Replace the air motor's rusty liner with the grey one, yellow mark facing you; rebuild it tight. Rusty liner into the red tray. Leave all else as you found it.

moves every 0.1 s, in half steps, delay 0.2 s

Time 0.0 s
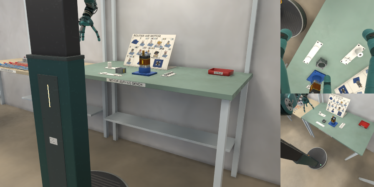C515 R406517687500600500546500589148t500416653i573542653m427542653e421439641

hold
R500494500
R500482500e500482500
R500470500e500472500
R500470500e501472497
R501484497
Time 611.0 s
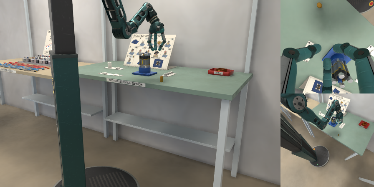C515 R526528626500600501412499547029t500477653i520511653m480511653e475501590

R525592424497494499500
R516602453500494500500
R507598477500494500500
R503574495
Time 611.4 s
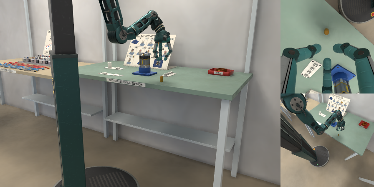C515 R532543607500600500410500543029t500477653i520511653m480511653e470506575

R500548500499498498500
R500522500
hold
hold
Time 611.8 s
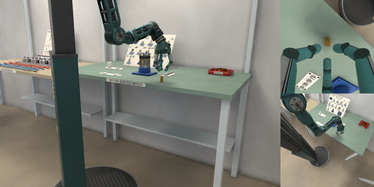C515 R533557606499600500409499541029t500477653i520511653m480511653e467507571

hold
R499510503
R498522501
R500538500
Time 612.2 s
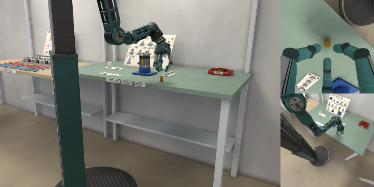C515 R533557606500600500409500541029t500477653i520511653m480511653e466508571

R499548498
R500542500
R500528500t500503500i497498500m503498500
R501514502t500509500i492496500m508496500
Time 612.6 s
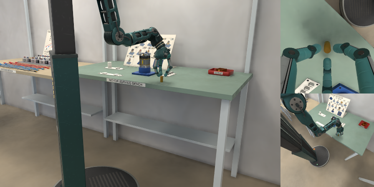C515 R532565606499600500409500541029t500477653i520511653m480511653e466508571

R500506500t500505499i497498499m503498499
R500502500t500506497i492495496m508495496
Rt500502500i498499500m502499500
Rt500500501i502501501m500500501
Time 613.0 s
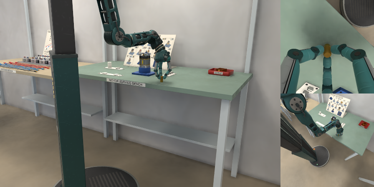C515 R533568606500600500409500541017t500484652i515508652m485508652e466508571

Rt500504498i494496497m506497497
Rt500511493i484491490m515491490
Rt500513493i482490489m517490489
R500498500
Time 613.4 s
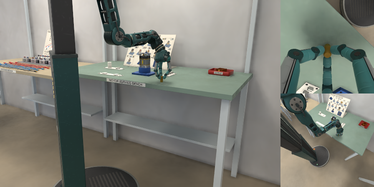C515 R533568606500600500409500541013t500485651i513508651m487507651e466508571

R500486500500498500500t500512494
R500468500502494499500m517490490
R500436500500486500500t500513493i483490489m517490489
R498408501500480500500i482490489
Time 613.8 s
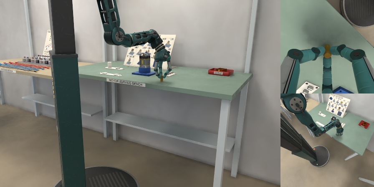C515 R533567606500600500408500540011t500486651i512507651m488507651e466508570

R498384507500476500500t500514493i481489488m518489488
R493374517500472500500
R485376539500466500500
R477390563498464501500
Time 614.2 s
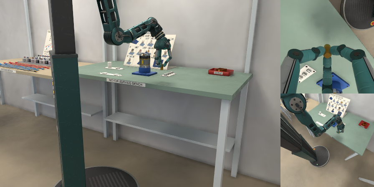C515 R532547607500600501403500526011t500486651i512507651m488507651e466508570

R467416589499464503500
R458440609501466502500
R452468621501468502500
R451486626500470500500
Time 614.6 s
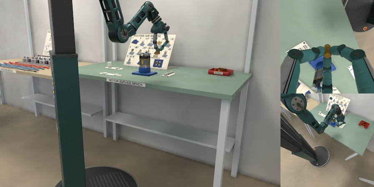C515 R527526621500600500400500501011t500486651i512507651m488507651e471505578

R451496626500472500500
R451498626501472502500
R451500626503474501500
R453502623503474501500
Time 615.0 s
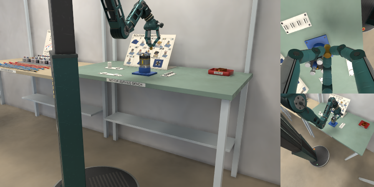C515 R517523646500600499402500481011t500486651i512507651m488507651e472501592

R460518602502474499500
R470534575502476499500
R484542539503484501500
R496536514503490501500
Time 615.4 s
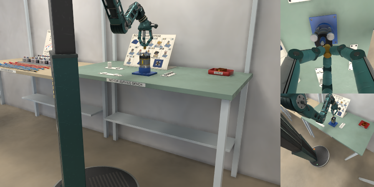C515 R508524667500600499407500465011t500486651i512507651m488507651e470494605

R502524499
hold
R502502499502500499500
R500500500
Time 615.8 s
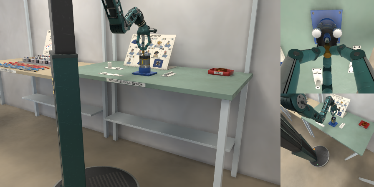C515 R506532672500600500410499456011t500486651i512507651m488507651e469494606

hold
R500502500
R502506499
R502508499
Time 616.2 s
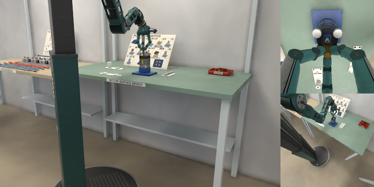C515 R506532672500600500410500456011t500486651i512507651m488507651e469494605

R500510500
R500510500
R500510500
R500510500t500514492i482489488
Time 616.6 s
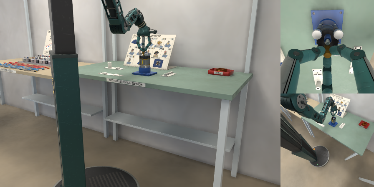C515 R507533672500600500410500456011t500486651i512507651m488507651e469494605

R499510498
R499510498
R500510500
R500514500
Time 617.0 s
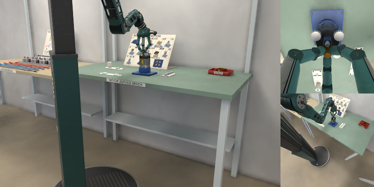C515 R506535672500600500410500456011t500487650i512507651m488507651e469495605

R500518500
R500520500i483489490
R500524500
hold
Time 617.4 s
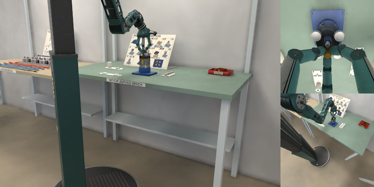C515 R506536672500600501410501456010t500487650i512507650m489507650e469495605

R503502503500500500500t500513493i481489488
R503502501498500501500
hold
hold
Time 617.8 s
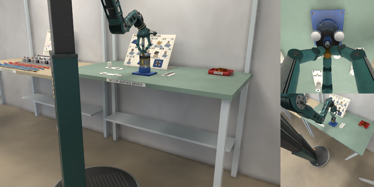C515 R506536672500600501410501456011t500487650i512507650m488507650e469495604

hold
hold
R500500500
R500496500
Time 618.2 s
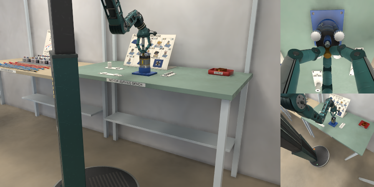C515 R506536672500600500410501456011t500487650i512507650m488507650e469495604

R500496500
hold
hold
hold
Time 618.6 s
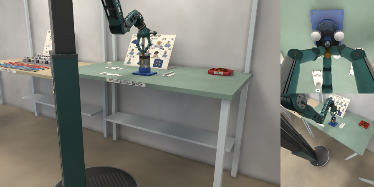C515 R506536672500600500410500456011t500486650i512507651m488507650e469495604

hold
Rt500507497i490494495m510494495
R502498499t500499500i499500500m501500500
Ri501500500m499500500
Rt500499499i501501499m499501499
R500500500t500499499
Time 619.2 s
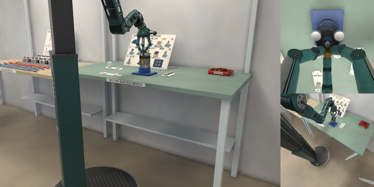C515 R506536672500600500410500456014t500485651i514508651m487507651e469495604

R500498500t500499500
R500492500
R499482498
R499468498
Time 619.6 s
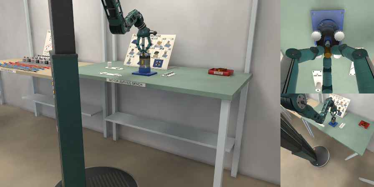C515 R507535672500600500410500456016t500484650i515509651m486508651e469495604

R499452496t500498500i502501500m497502500
R496436489t500490501i509505501m490506501
R492426475t500485502i513508502m486508502
R485434456
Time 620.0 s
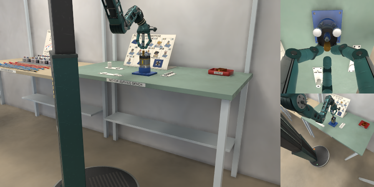C515 R506528672500600501410501456019t500482651i516509651m485509650e469494606

R480450439t500493501i507504501
R481470437t500497500
R483486444m498501500
R489496460
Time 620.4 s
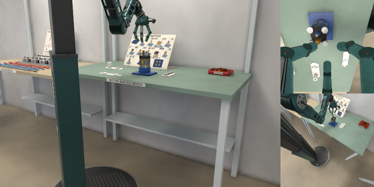C515 R503515663501600501410501456047t500468653i528516652m473516652e469495604

R492500475
hold
R499502498
hold
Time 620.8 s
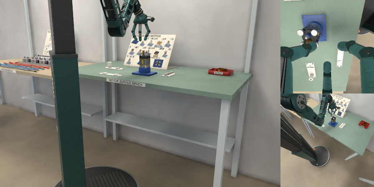C515 R501514655500600501410501456050t500467652i529517652m471517652e467498599

hold
hold
hold
hold
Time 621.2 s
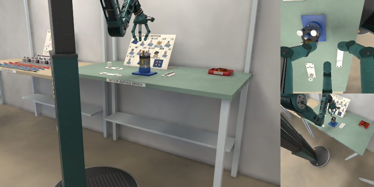C515 R501514655500600500410500456050t500467652i529517652m471517652e467498599

hold
hold
hold
hold
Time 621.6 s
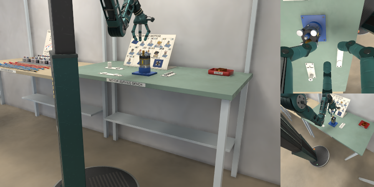C515 R501514655500600500410500456050t500467652i529517652m471517652e467498599

done
